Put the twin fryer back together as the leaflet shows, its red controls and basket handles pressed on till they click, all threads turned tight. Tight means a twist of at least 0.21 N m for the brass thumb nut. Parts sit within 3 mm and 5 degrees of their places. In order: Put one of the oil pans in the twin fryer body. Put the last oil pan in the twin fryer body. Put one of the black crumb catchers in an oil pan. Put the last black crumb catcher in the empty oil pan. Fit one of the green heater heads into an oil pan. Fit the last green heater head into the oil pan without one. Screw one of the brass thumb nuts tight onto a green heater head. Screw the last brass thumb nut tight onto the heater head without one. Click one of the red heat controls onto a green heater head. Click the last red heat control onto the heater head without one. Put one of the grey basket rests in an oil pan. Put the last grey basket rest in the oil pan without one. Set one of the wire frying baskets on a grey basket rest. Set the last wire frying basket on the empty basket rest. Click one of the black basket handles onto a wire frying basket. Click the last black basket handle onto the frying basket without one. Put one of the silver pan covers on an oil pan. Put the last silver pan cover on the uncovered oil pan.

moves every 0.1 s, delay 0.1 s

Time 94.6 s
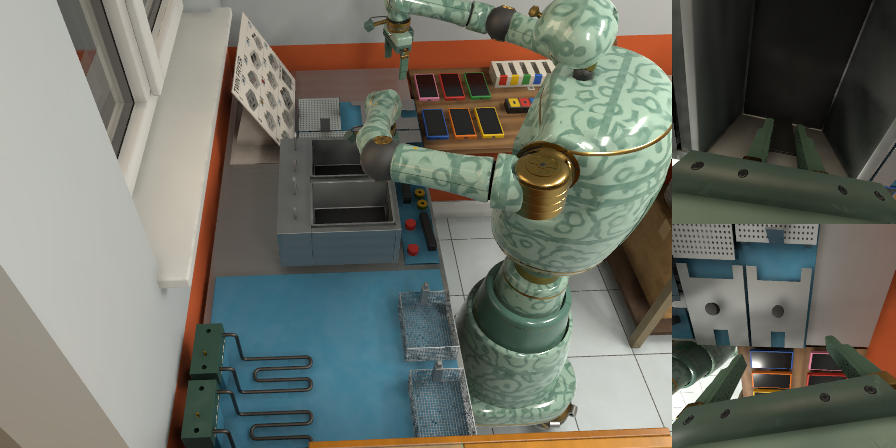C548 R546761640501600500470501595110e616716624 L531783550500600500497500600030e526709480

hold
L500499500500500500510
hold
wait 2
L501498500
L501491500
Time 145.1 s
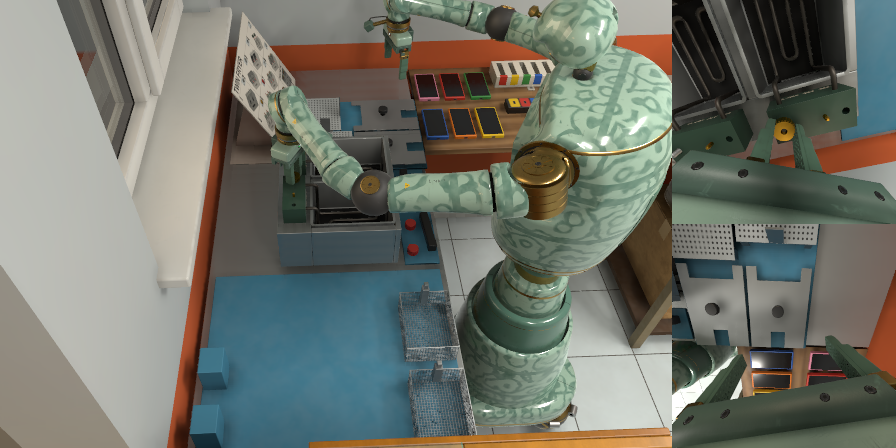C548 R546761640501600500470501595110e616716624 L476756516499600500447500415025e521714460

L501500499499533500500
L501500499499513500500
hold
hold
L501500499499500500511
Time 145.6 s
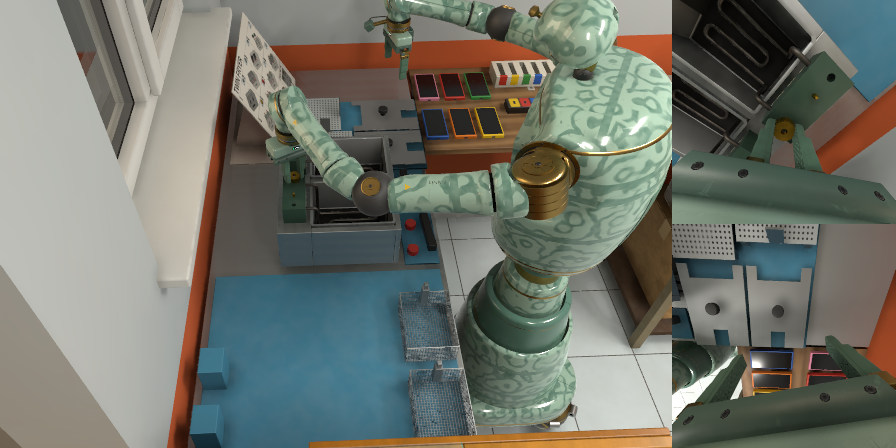C548 R546761640501600500470501595110e616716624 L476756516499600500413500451025e522714461

hold
L501499499500496500500
L501499499500478500500
L500499499500458500500
L500499500500447500500
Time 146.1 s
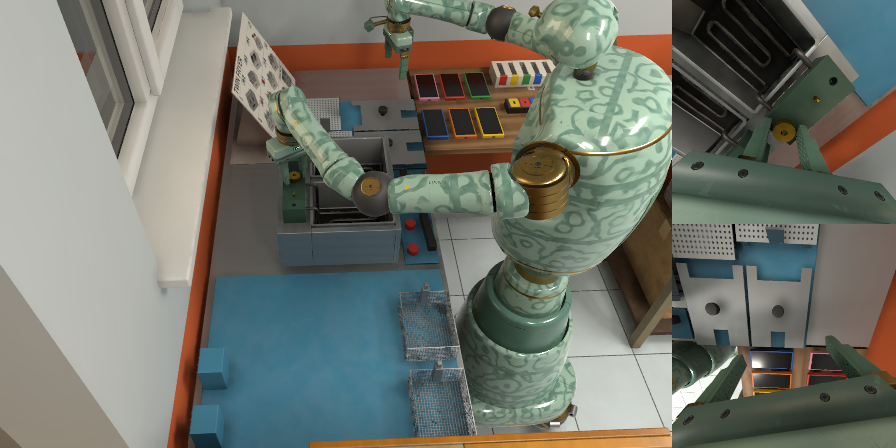C548 R546761640501600500470501595110e616716624 L476756516500600500415500447036e521714460

L501499500500445500500
L501500500500445501500
L500499500500445501500
L500499499500445500500
L500499499500445500500
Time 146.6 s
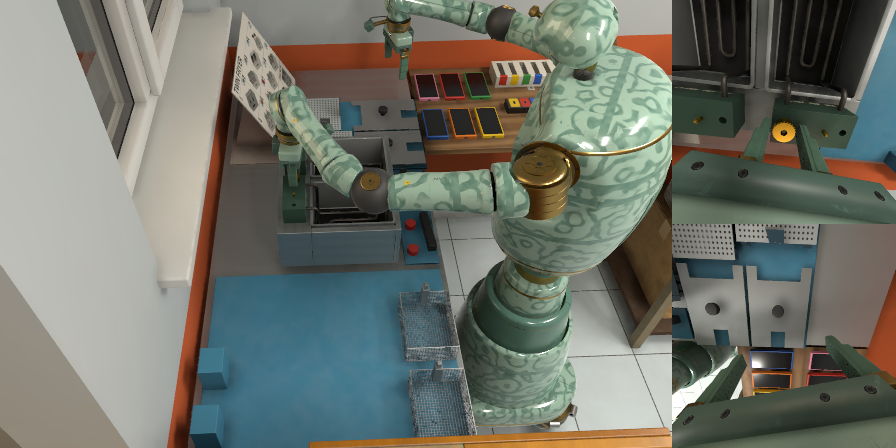C548 R546761640501600500470501595110e616716624 L476756516499600500503500400036e521711460

L501499500500445501500
L501500500501446501500
L501500500501446500500
L500499500500445500500
L500499500500445500500e499489499
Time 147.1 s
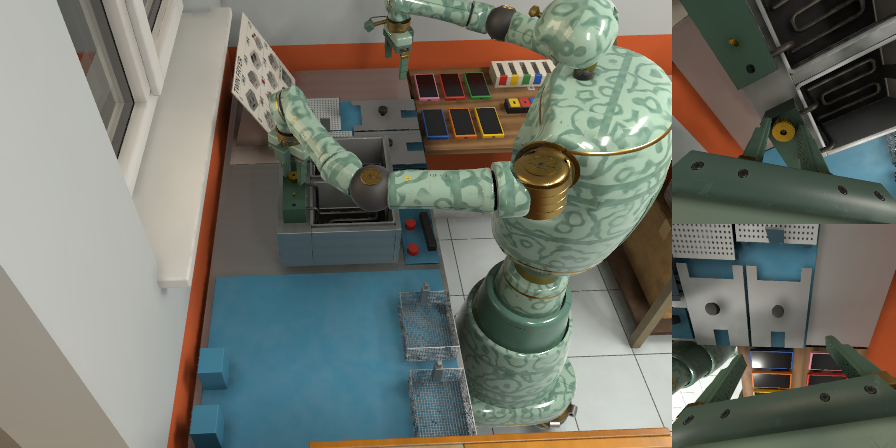C548 R546761640501600500470501595110e616716624 L476756516499600500584500446036e520708458

L501499500500445500500
L501499499501445500500
L501499499501446500500
L500500499500445500500
L500499500500445500500
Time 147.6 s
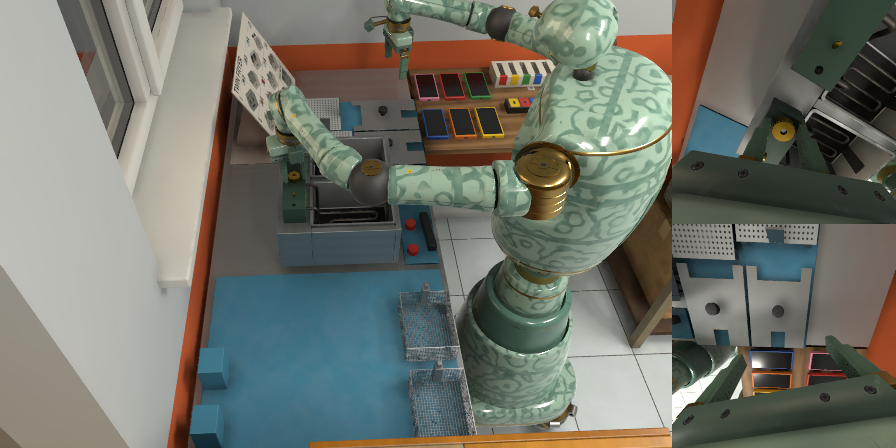C548 R546761640501600500470501595110e616716624 L476756516500600500595500532036e520704458

L501499500500445501500
L501499499500445501500
L501499500501446500500
L500499500501446500500
L500499500500445500500
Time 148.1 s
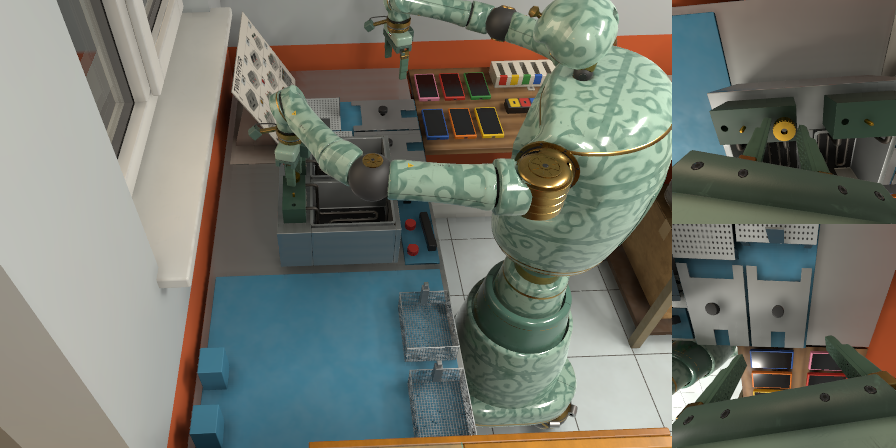C548 R546761640501600500470501595110e616716624 L476756516499600500517501599036e520700458

L501499500500449500500e501489501
L501500500500467500500
hold
L500500499500498500500
L500499500501500500464
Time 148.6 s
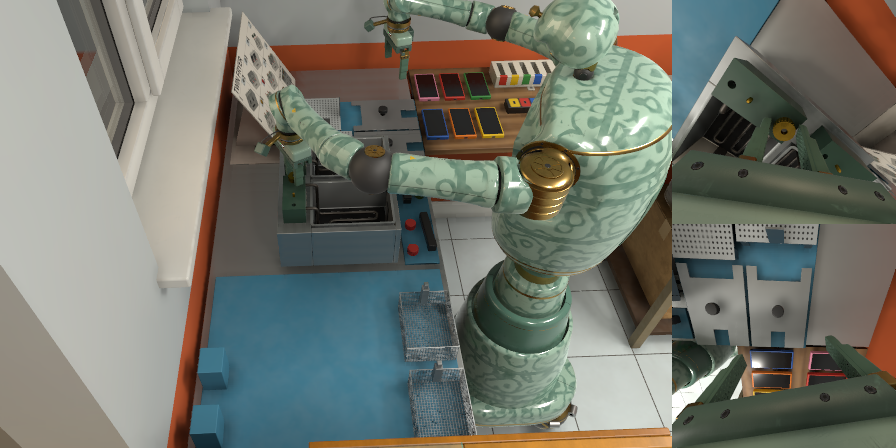C548 R546761640501600500470501595110e616715624 L476756516500600499450501587036e520696459

hold
L501500500
hold
L501500500500504500500
L501500500500522500500
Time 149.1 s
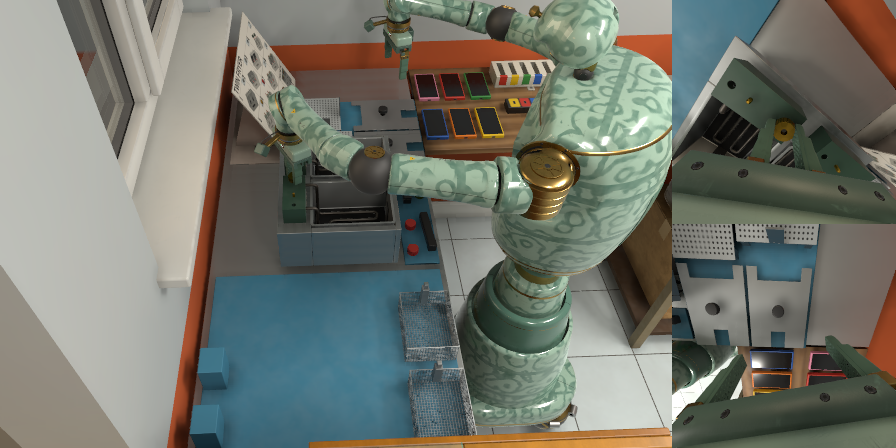C548 R546761640501600500470501595110e616715624 L476756516500600500450500587025e520696458

L501500500500542500500
L501500500500553500500
L501500500500555500500
L501500500500555500500
L501500500499555500500
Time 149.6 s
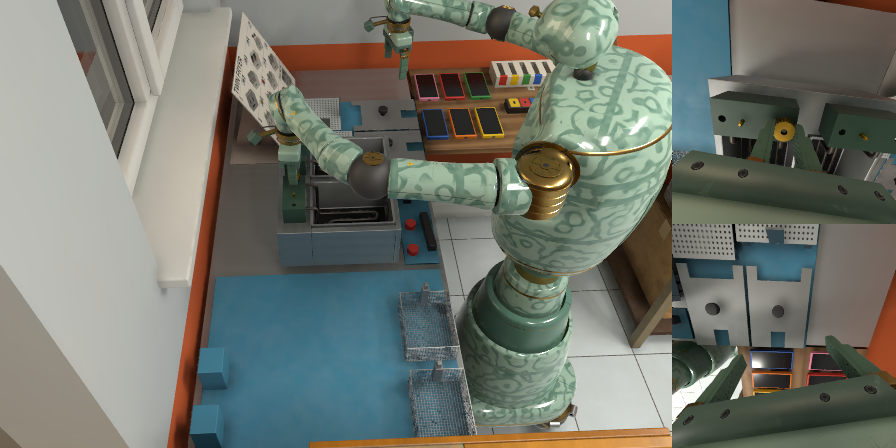C548 R546761640501600500470501595110e616715624 L476756516500600500517500599025e520700458

L501500500499555500500
L501500500499555500500
L501500500499555500500
L501500500499555500500
L501500500499555500500
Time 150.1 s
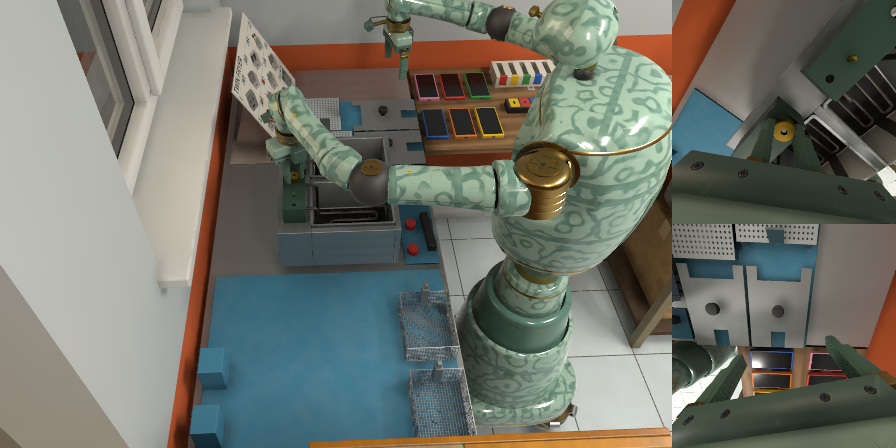C548 R546761640501600500470501595110e616715624 L476756516500600500591500541025e520704458

L501500500499555500500e501505501
L501500500499554500500
L501500500499555500500
L501500500499555500500
L501500500499555500500
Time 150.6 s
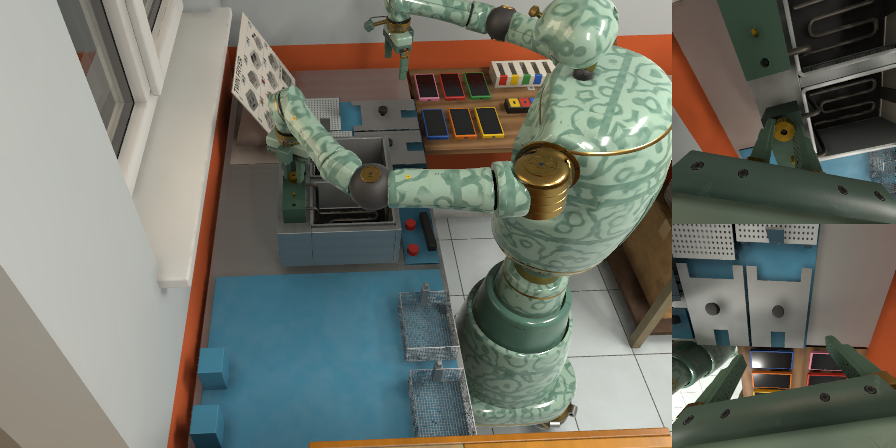C548 R546761640501600500470501595110e616716624 L476756516500600500585500447025e520708459

L501500500499555500500
L501500500499555500500
L501500499499555500500
L501500499499554499500
L501500499499554499500
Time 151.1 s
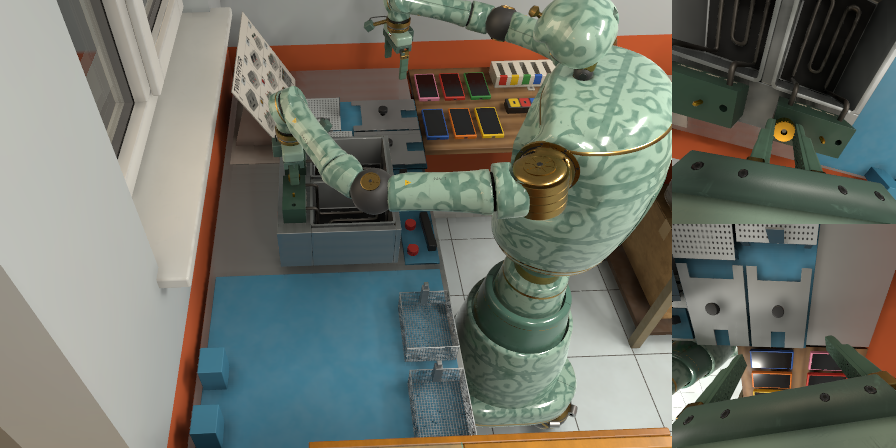C548 R546761640501600500470501595110e616715624 L476756516499600500503500400025e521712459

L501500499499555500500
L501500499499555500500
L501500499499551500500
L501500499499533500500
L501499499499513500500
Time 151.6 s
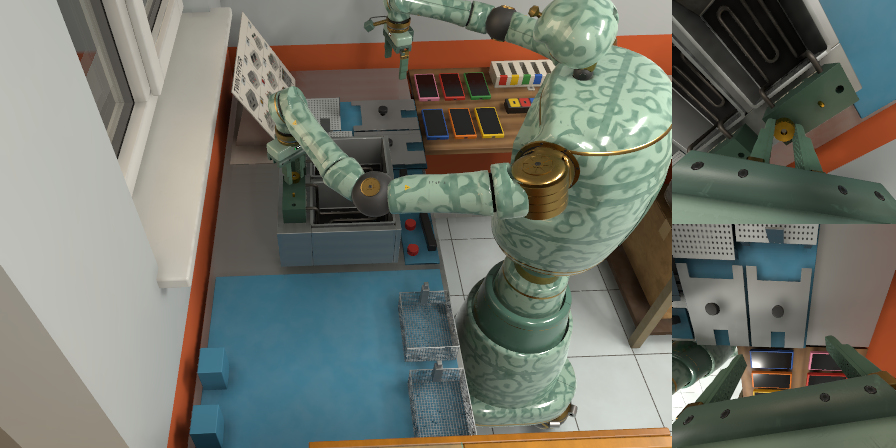C548 R546761640501600500470501595110e616715624 L476756516500600500420500440025e522715461

hold
hold
L501499499499500500511
hold
hold
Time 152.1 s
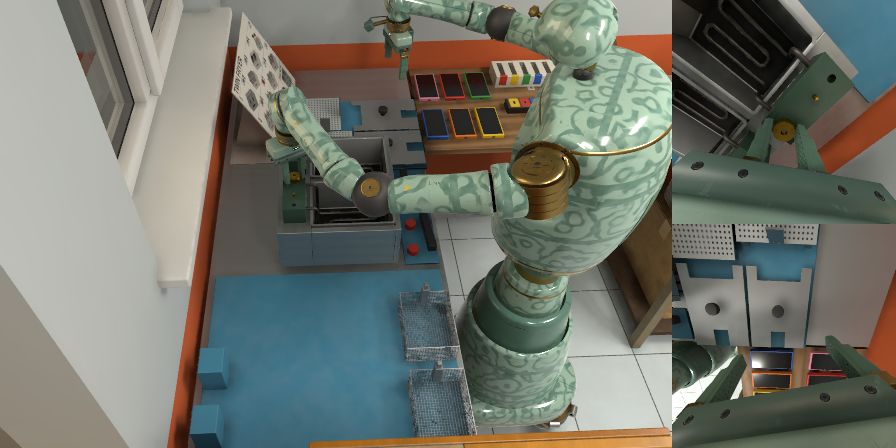C548 R546761640501600500470501595110e616715624 L476756516500600500413500450036e522715461

hold
L500500500500488500500
L501500500500467500500
L501499499500452501500e498493495
L500499499500446501500
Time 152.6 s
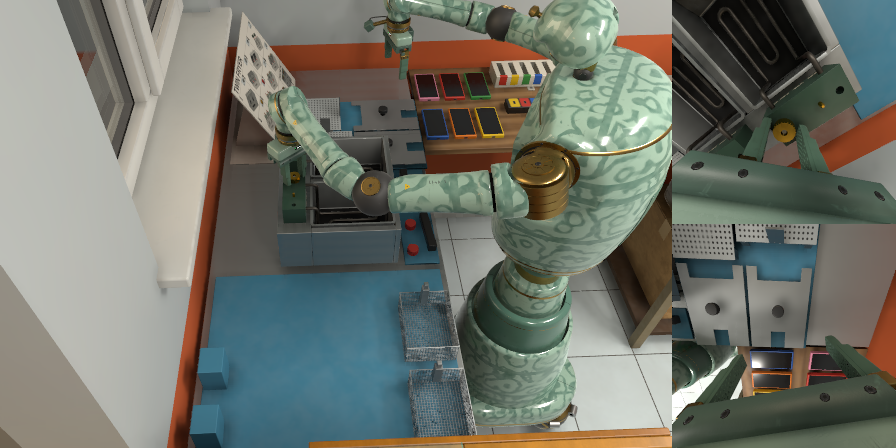C548 R546761640501600500470501595110e616715624 L476757516500600500432500427036e522715461

L500499500501445500500
L501499500501445500500
L500499500500445500500
L500500500500445500500
L501499500500446500500
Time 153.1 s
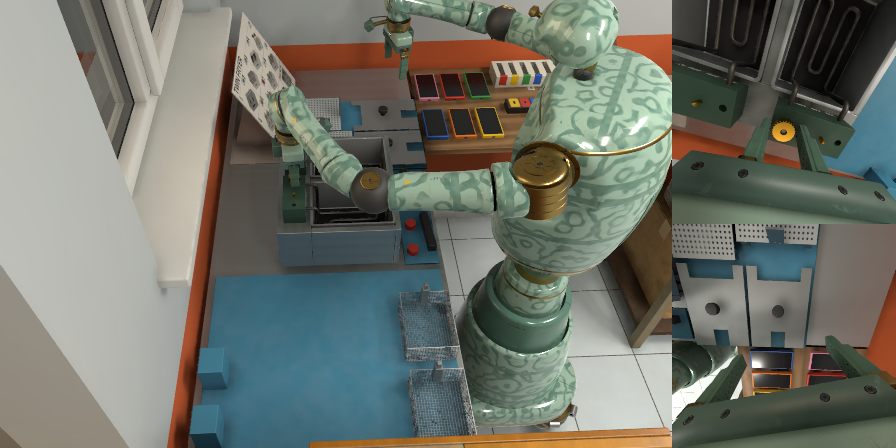C548 R546761640501600500470501595110e616716624 L476757516500600500523500403036e521711459

L501499499500445501500
L501499499500445501500
L501499500500446500500
L500499500500446500500e499489499
L500500500501445500500
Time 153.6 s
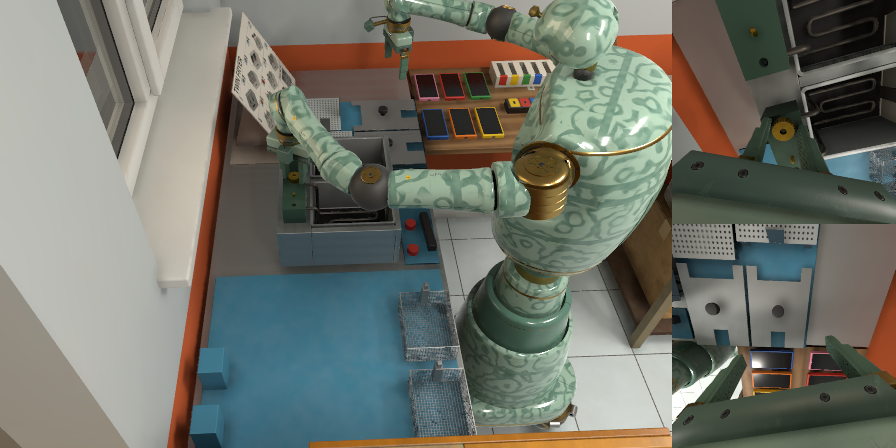C548 R546761640501600500470501595110e616716624 L476756516500600499594500465036e520708459

L500499500501445501500
L501499500500445500500
L501499500500445500500
L501499500500445500500
L500499499501446500500
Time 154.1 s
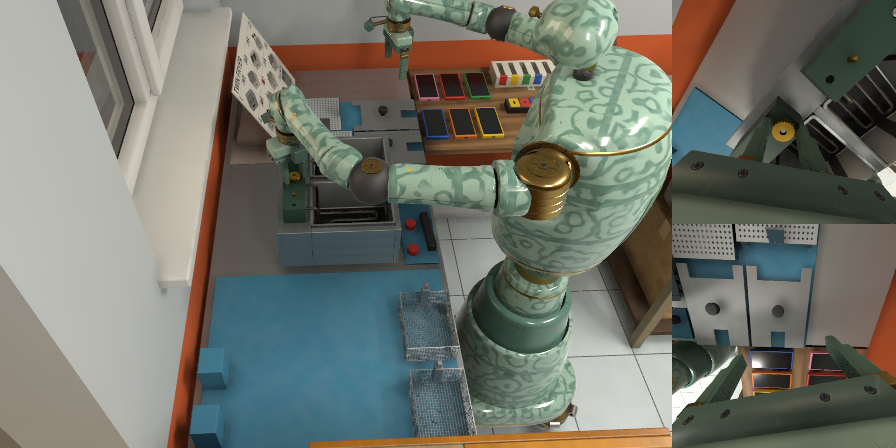C548 R546761640501600500470501595110e616716624 L476757516499600499581501559036e520703458

L500500499501446500500
L500500499500457500500
L501499500500477500500
hold
hold
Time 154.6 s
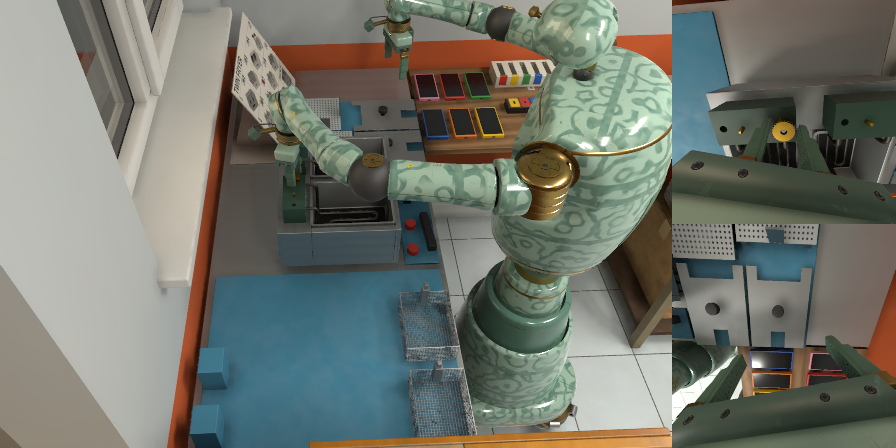C548 R546761640501600500470501595110e616716624 L476757516500600500525500597036e520701458

L500500499500501500464
hold
hold
hold
L501500500500512500500
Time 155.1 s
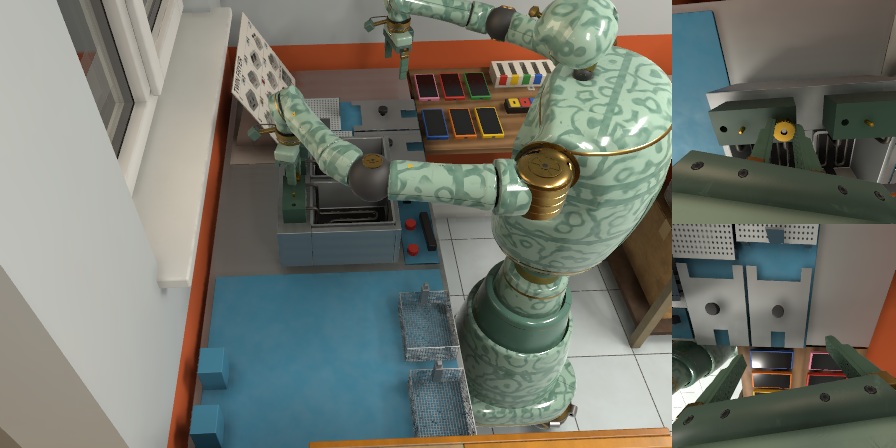C548 R546761640501600500470501595110e616716624 L476757516500600500526500597025e520701458

L501500500500533500500
L501500500500548500500
L501500500500554500500e501505499
L501500500500555500500
L501500500499555500500
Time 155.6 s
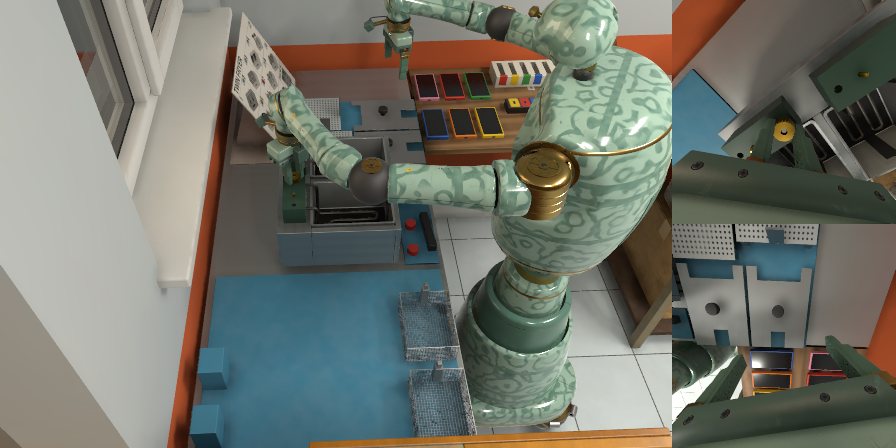C548 R546761640501600500470501595110e616716624 L476757516500600500581500558025e520703458

L501500500499555500500
L501500500499555500500
L501500500500555500500
L501500500500555500500
L501500500499555500500
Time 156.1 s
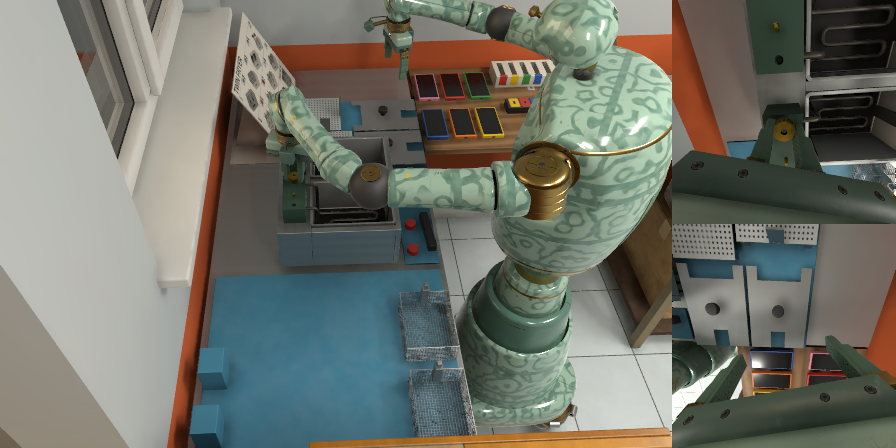C548 R546761640501600500470501595110e616716624 L476757516500600500594500465025e520707458

L501500500499555500500
L501500500499555500500
L501500500499556499500
L501500500499555499500
L501500499499555500500
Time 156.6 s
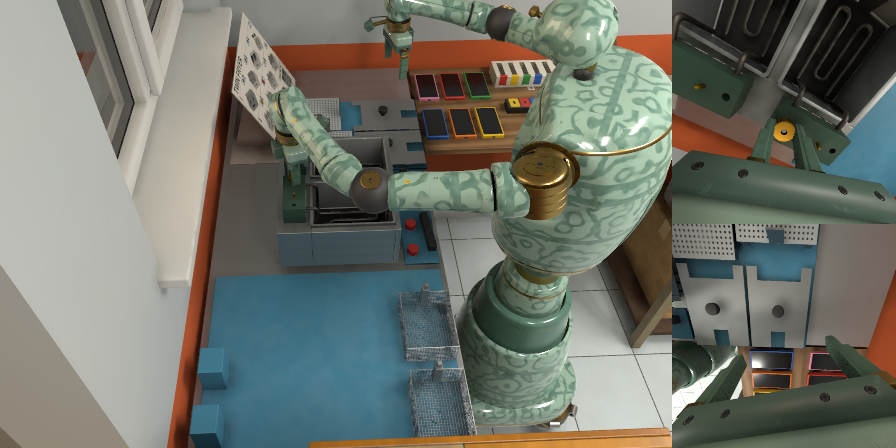C548 R546761640501600500470501595110e616715624 L476757516499600500522500403025e521711459

L501500499499555500500
L501500499499555500500
L501500499499555500500
L501500499499555500500
L501500499499543500500
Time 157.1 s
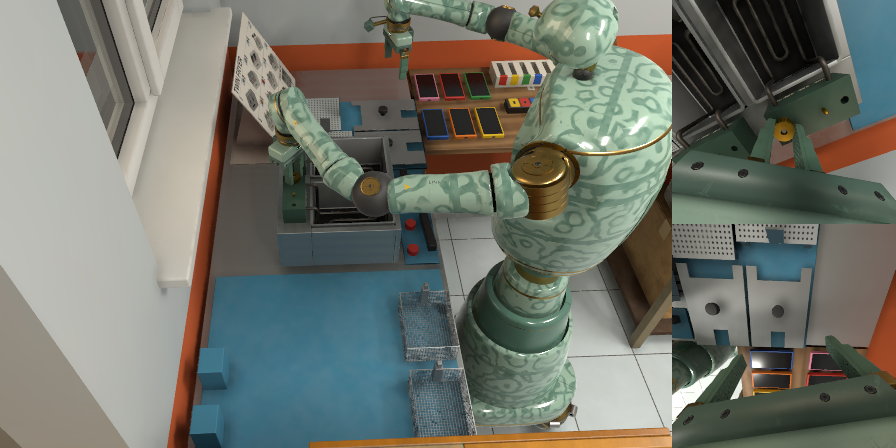C548 R546761640501600500470501595110e616715624 L476757516499600501431500427025e521714460

L501499499499522500500
hold
L501499499499501500500
hold
hold
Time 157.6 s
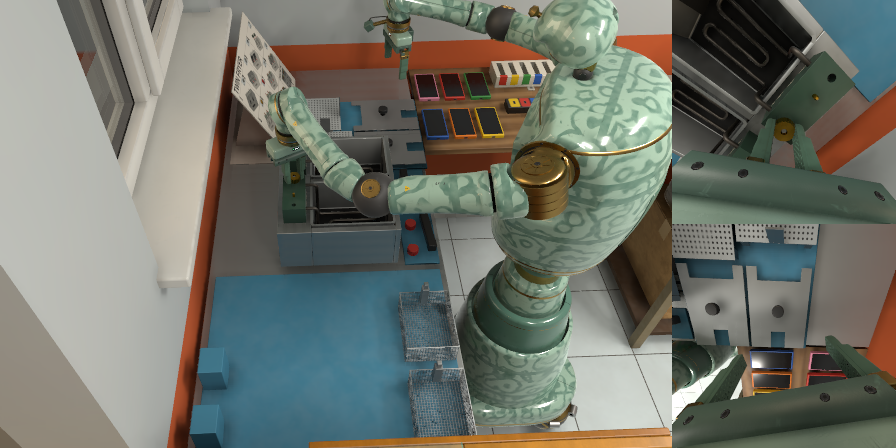C548 R546761640501600500470501595110e616715624 L476757516500600501413500451025e522716461

L501499499499499500511
hold
hold
hold
L501500500500488500500
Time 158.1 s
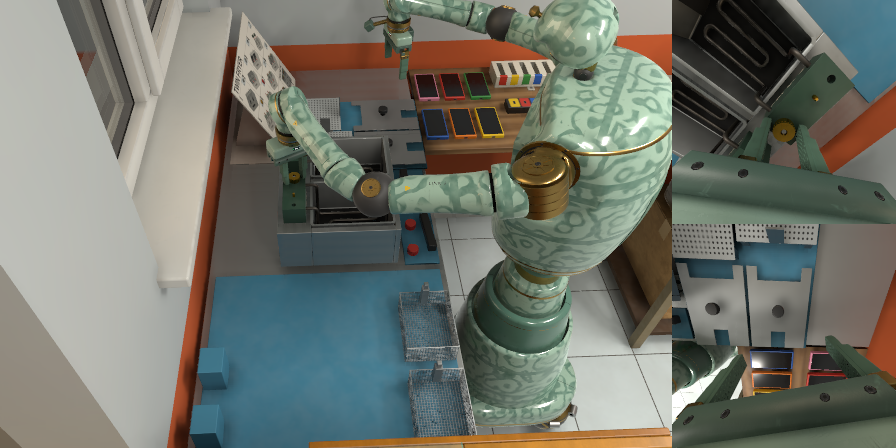C548 R546761640501600500470501595110e616715624 L476757516500600500413499450036e522715461

L501500500500468500500e498493497
L500499499500452500500
L500499499500446500500
L501499500500445500500
L501499500500445501500
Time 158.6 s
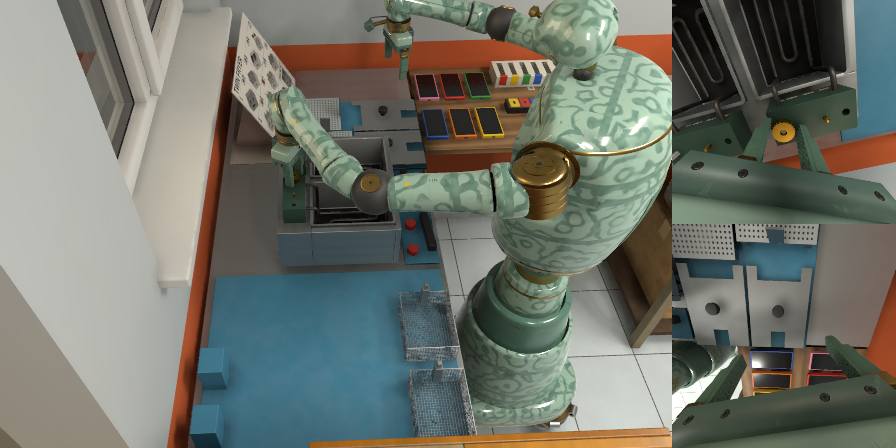C548 R546761640501600500470501595110e616716624 L476757516500600500464500407036e521713460

L500499499500445501500
L500500500501445501500
L500499500501445500500
L501499500500445500500
L501499500500446500500
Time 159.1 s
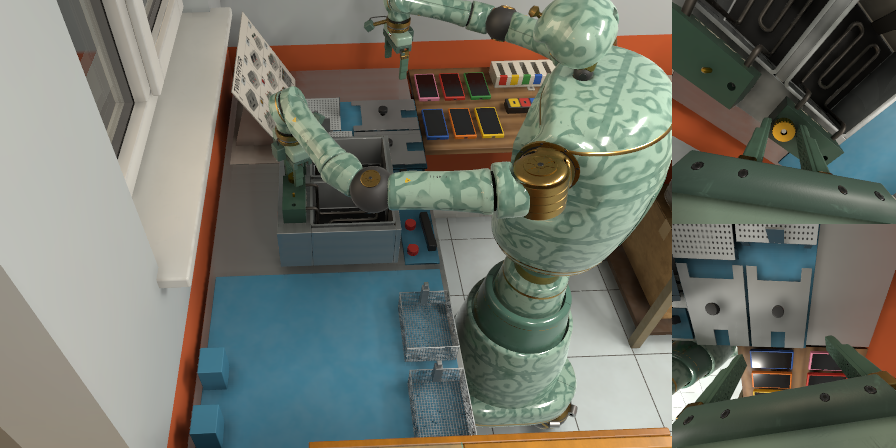C548 R546761640501600500470501595110e616716624 L476757516500600500558500419036e520710459

L501499500500446500500
L500499499500445500500
L500500499500445500500
L501499500501445501500
L501499500500446501500
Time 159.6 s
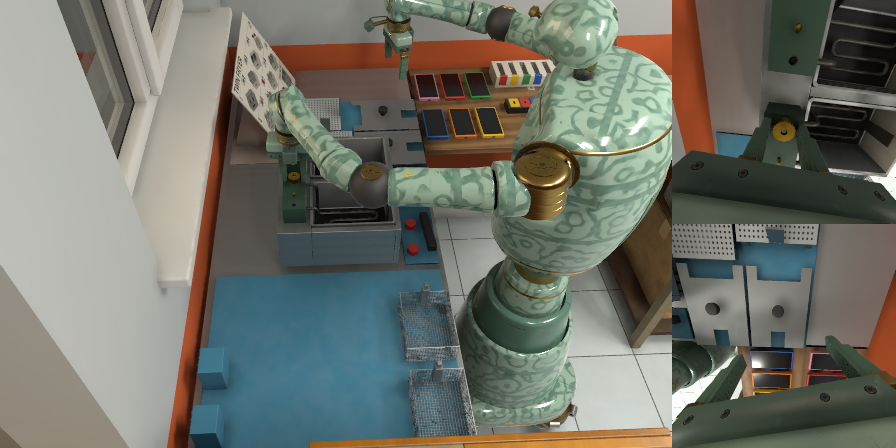C548 R546761640501600500470501595110e616716624 L476757516500600500600500493036e520706459

L501499500500445500500e500489499
L500499500501445500500
L500500499501445500500
L501500499500445500500
L501499499500457500500
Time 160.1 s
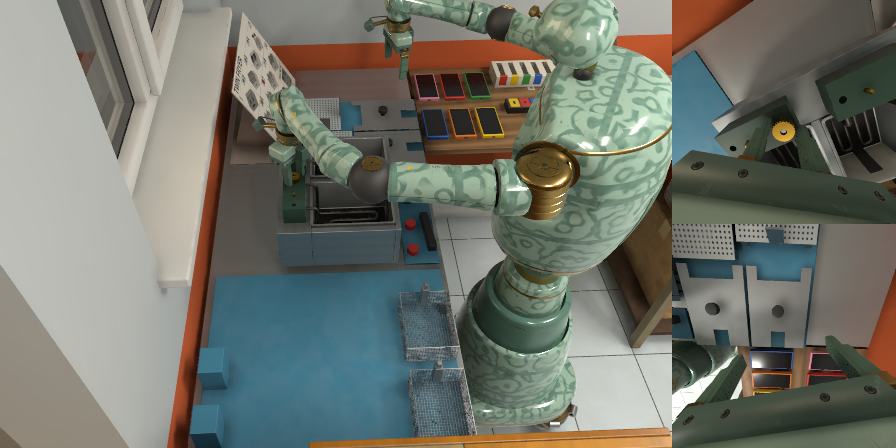C548 R546761640501600500470501595110e616716624 L476757516500600500553500585036e520702458

L500499500500478500500
hold
hold
L501499500500501500482
hold
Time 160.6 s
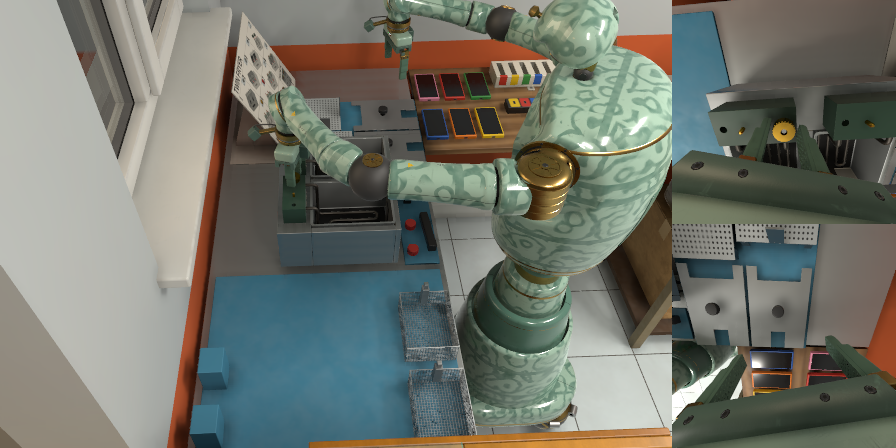C548 R546761640501600500470501595110e616716624 L476757516500600499526501597030e520700458

L501500500
hold
L501500500500511500500
L501500500500532500490
L501500500500547500500
L501500499500553500500
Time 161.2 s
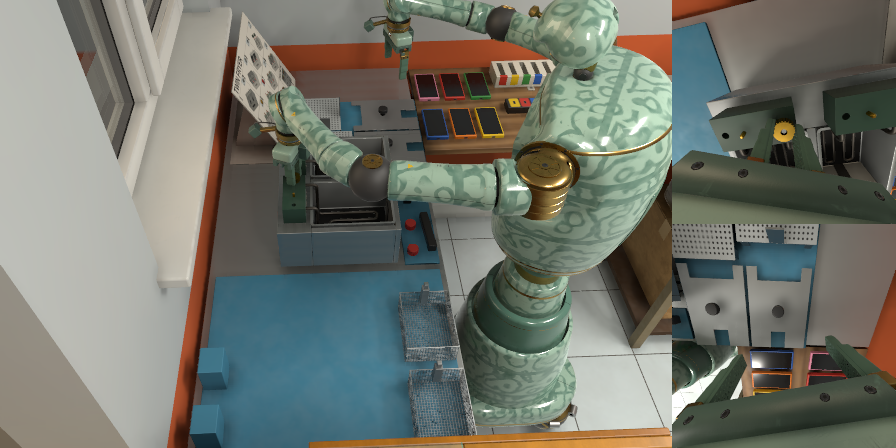C548 R546761640501600500470501595110e616716624 L476757516500600499545501589025e520701458

L501500499500554500500
L501500500500554500500
L501500500500554500500
L501500500499553499500
L501500500499553499500e501503502
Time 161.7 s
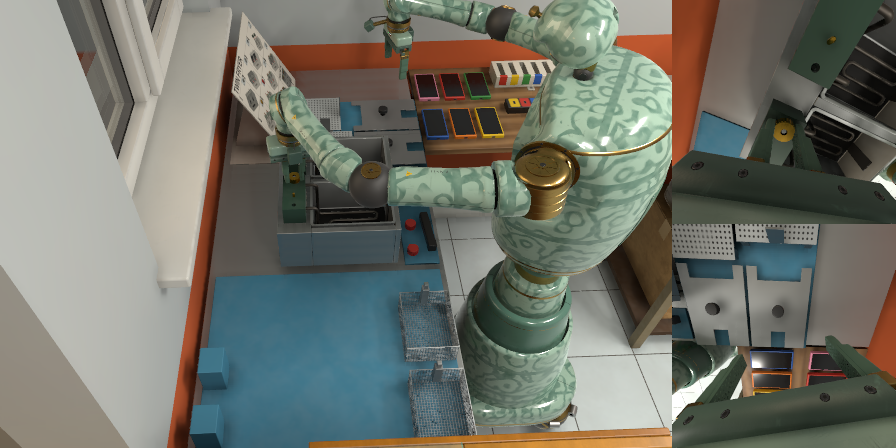C548 R546761640501600500470501595110e616716624 L476757516499600500599501515025e520706458

L501500499499553500500
L501500499500554500500
L501499499500554499500
L501499499499554500500
L501499500499554500500
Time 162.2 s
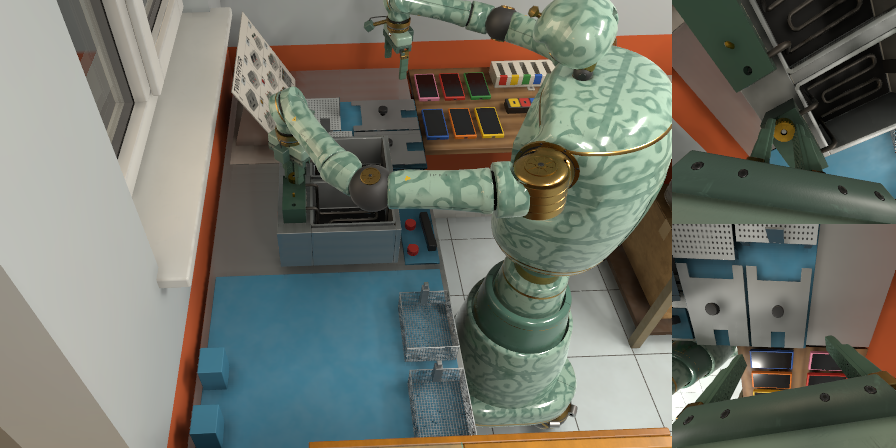C548 R546761640501600500470501595110e616716624 L476757516499600500569500428025e520709458

L501499500499553499500
L501499499499553499500
L501499499499542500500
L501499499500524500500
L501499499500509500500
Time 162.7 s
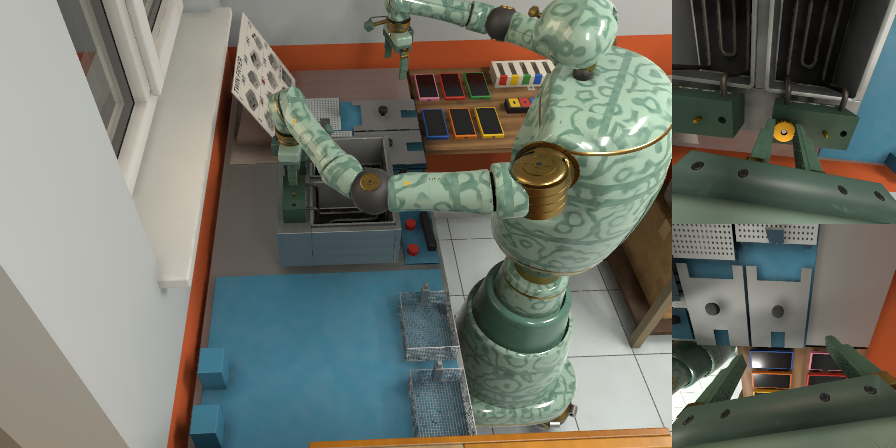C548 R546761640501600500470501595110e616716624 L476757516500600500489500401026e521712460

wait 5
L501499499
hold
hold
R502502491500501500460 L501499499500501500512
R503506482500501500460 L501498499
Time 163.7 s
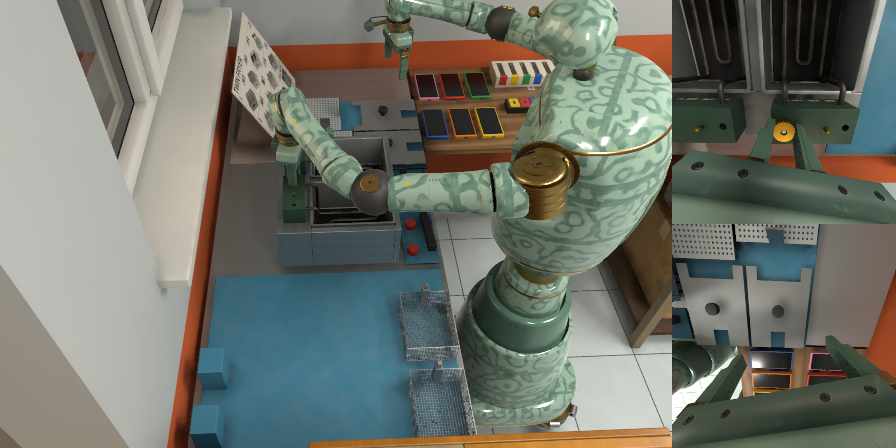C548 R546761640501600500470501595107e616716624 L476757516500600500482500402029e521712460

R505511469500502500460 L501491499
R506513460500503500470 L501483499500500500500
R508517451500504500500 L502479497500497500500
R509518447500505500500 L504481492500492500512
R509519445499505500500 L508489480500484500500
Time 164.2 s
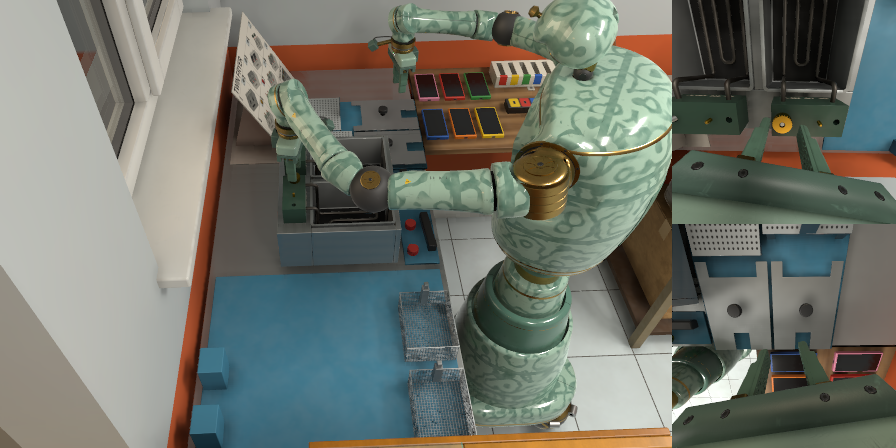C548 R549768621500600500475500597040e620720625 L476750515499600500484500401049e520709459

R508519444499505500500 L512497468500475500500
R508519444499504499500 L516502456500467500500
R508519444500504499500 L519503451500461499500
R508519445500504500500 L520505452500462499500
R508519445499505500500 L518505458500467499500
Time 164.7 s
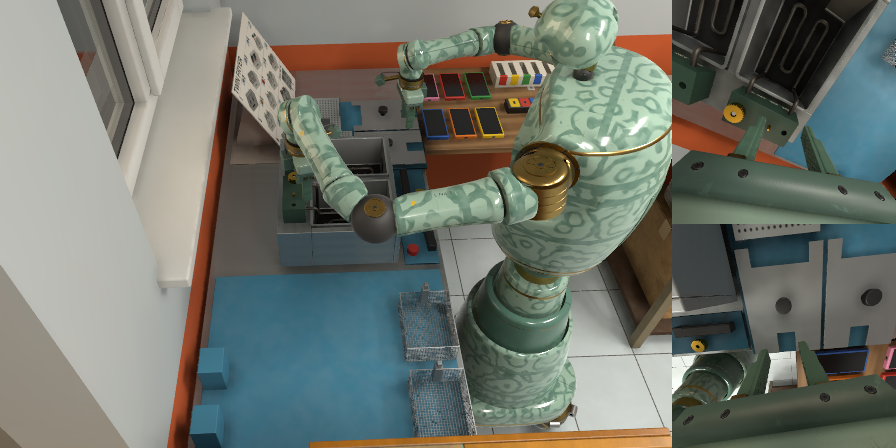C548 R554778592501600501483499599040e619726622 L484750496499600500536500407050e520707437

R509520446499505500500e487517484 L513505468500475499500
R508520446500504500500e485518481 L509505477500481499500
R508519445500504500500e483518479 L508508479500483499500
R508519446499504500500 L509512477500482500500
R508517450499504500500 L509516478500483500500
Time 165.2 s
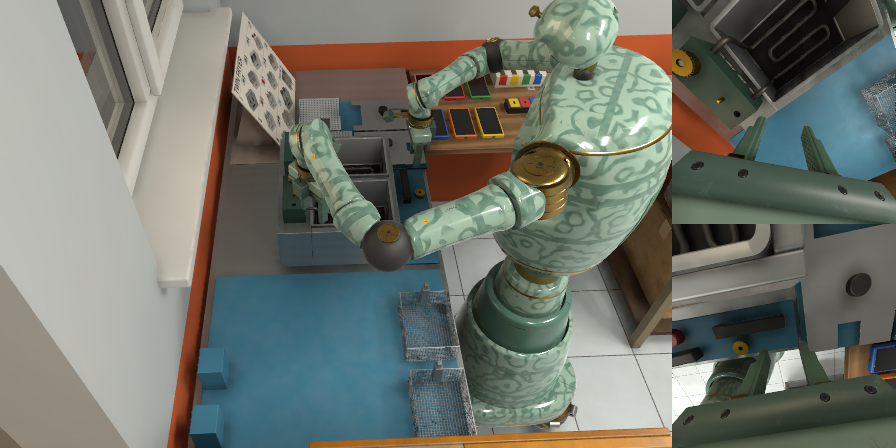C548 R558789564501600501491499600040e612734614 L490753482500600500570500429050e525706420

R507515456500504500500 L508518481500485500500
R505511468 L506518486500488499500
R503507479500501500500 L505518489500491500500
R502503490 L505521490500492500500
L505525489500492500500
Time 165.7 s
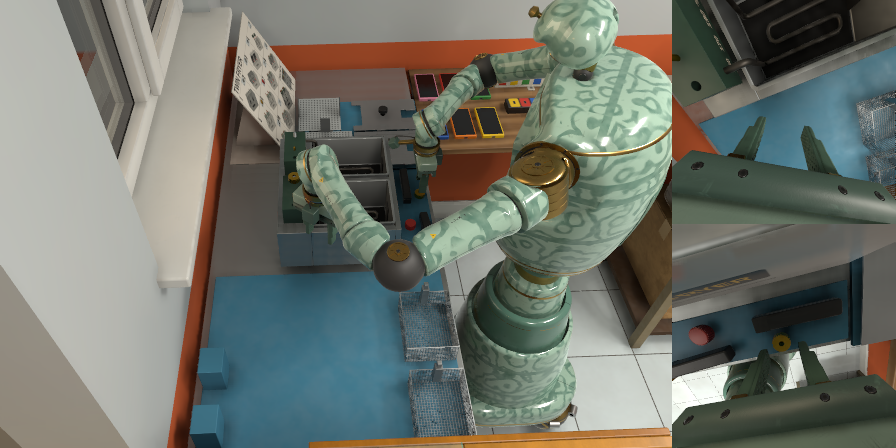C548 R561795546501600501496499600040e605739604 L493763473500600500585500447050e530709411

L503523491500493500500
L502519494500496500500
L502516497500498500500
L502514498500498500500
L501509498
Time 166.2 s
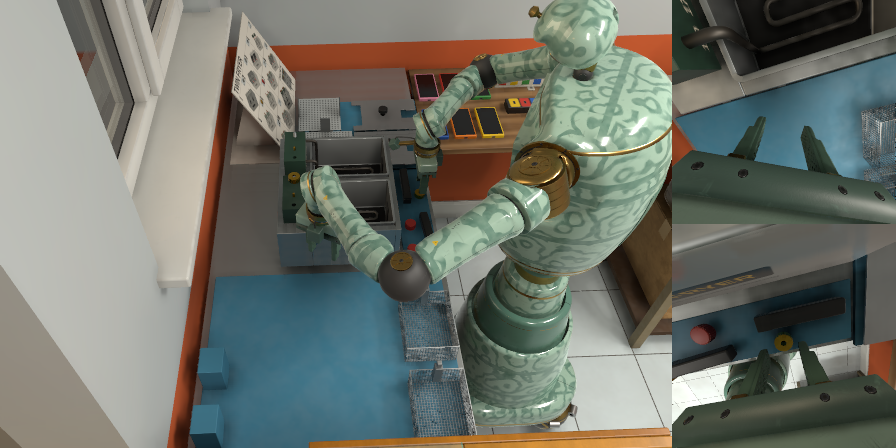C548 R561795546501600500496500600040e605740603 L494774470500600500589500455050e532712408

hold
hold
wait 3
L500500501
hold
R500500501
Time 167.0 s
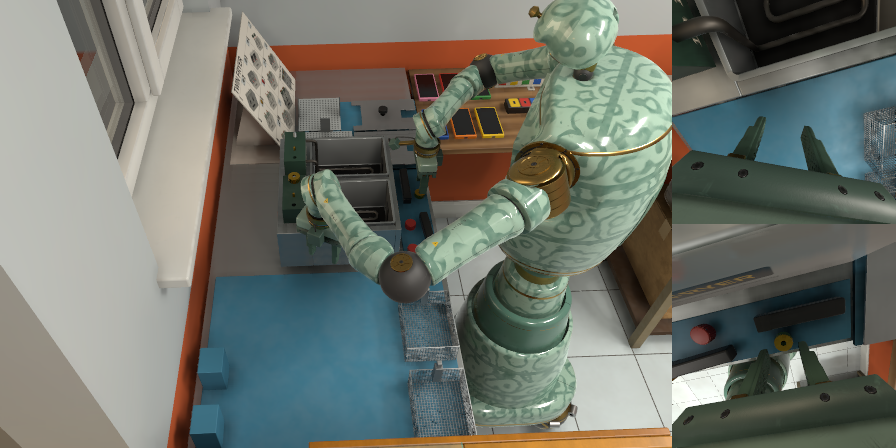C548 R561795546501600500496500600040e605740603 L494775470500600500590500456050e532713408

hold
hold
R500504499
R499510499500501501500
R499515499
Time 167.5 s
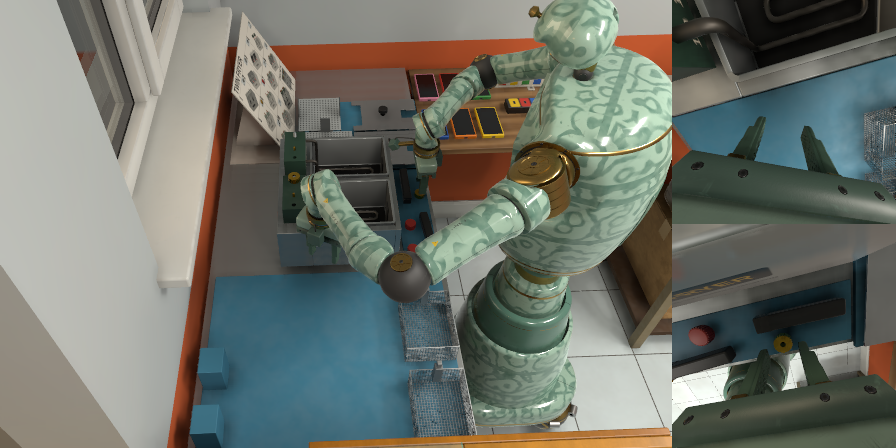C548 R561796546501600501496499600040e605740603 L494775470500600500590500456050e532713408

R500517499
R501514500
R501510500
R500505500
R500502500
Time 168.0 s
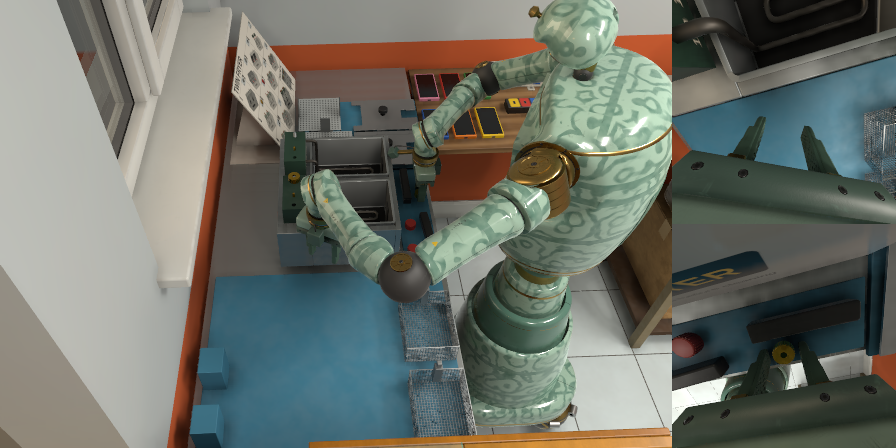C548 R560803546500600501496499600040e607744601 L494775470500600500590500456050e532713408

hold
R501500500499500500460
hold
R500499500500500500500
R500499500
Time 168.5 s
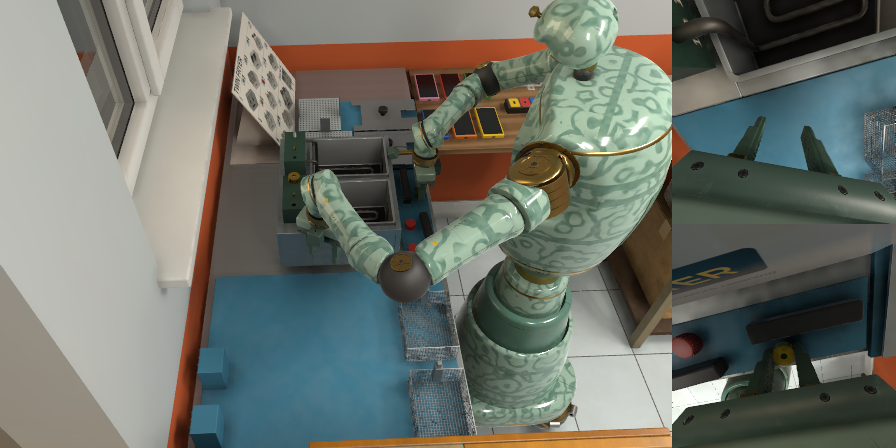C548 R560804546500600500496500600027e607745601 L494775470500600500590500456050e532713408

R500498500
R501492500
R501484500e498494502
R500481500
R500483500
